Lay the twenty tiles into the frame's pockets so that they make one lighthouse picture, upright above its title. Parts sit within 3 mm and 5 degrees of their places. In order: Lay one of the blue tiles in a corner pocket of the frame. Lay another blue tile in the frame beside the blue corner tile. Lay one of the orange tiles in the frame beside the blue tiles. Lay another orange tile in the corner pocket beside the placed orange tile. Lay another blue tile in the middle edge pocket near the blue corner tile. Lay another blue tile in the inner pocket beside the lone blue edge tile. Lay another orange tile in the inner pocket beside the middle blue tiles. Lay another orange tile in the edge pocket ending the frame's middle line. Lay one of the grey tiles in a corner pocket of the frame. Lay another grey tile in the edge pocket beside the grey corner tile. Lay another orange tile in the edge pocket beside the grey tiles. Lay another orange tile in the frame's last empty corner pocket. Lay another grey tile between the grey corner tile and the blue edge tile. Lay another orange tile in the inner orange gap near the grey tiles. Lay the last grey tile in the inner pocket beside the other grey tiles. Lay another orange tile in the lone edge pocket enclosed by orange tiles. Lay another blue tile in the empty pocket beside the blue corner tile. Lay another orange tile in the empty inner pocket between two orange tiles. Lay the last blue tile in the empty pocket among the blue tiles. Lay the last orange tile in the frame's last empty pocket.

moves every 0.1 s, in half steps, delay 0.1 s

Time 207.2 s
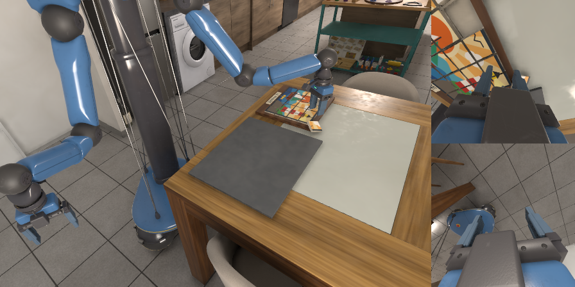C540 R371667358500600500413500451094e377634433 L599664490500600500531500405046e524624508

hold
L500500496502500502521
L501500488506500508500
L501500470513500521500
L502500454519500531500
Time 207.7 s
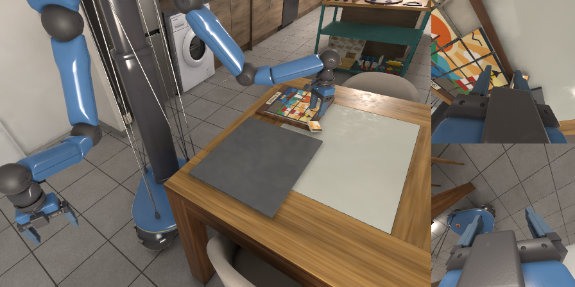C540 R371667358500600500413500451094e377634433 L599664488494600503531504405058e526623507

L502498454519500531500
L504498460517500527500
L502496466513500523500
L499496476509500516500
L499500486506500510500
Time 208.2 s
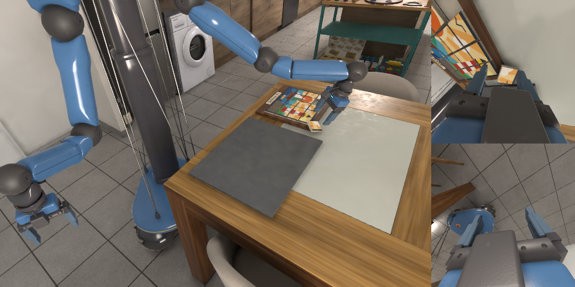C540 R371667358500600500413500451094e377634433 L600664477469593518527527408067e542603495

hold
hold
hold
hold
hold
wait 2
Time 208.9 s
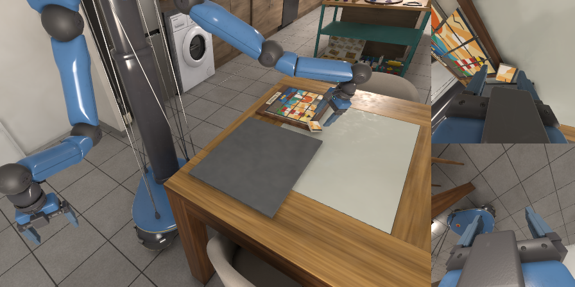C540 R371667358500600500413500451094e377634433 L600664476466592520526529408067e546597492

L496498496502502502500
L492498490502504502500
L489498481502510502500
L483500475504514506500
L485498479504512506500
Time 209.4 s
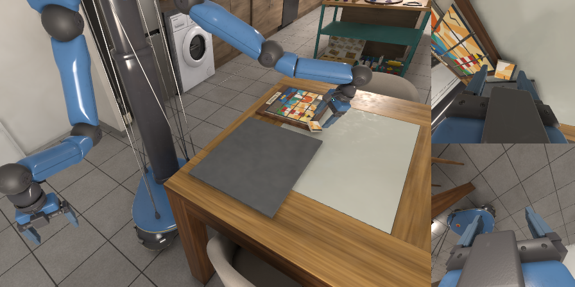C540 R371667358500600500413500451094e377634433 L598664473465591523520531407067e546596490

L493498486
L496500494500502500500
hold
hold
hold
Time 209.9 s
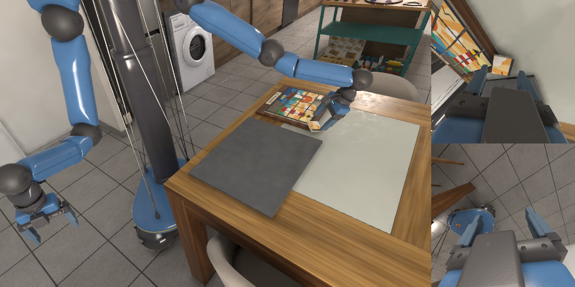C540 R371667358500600500413500451094e377634433 L596664470465590526516533407067e546594487

hold
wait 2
L496506504
L494514506
L492518508
L492518508
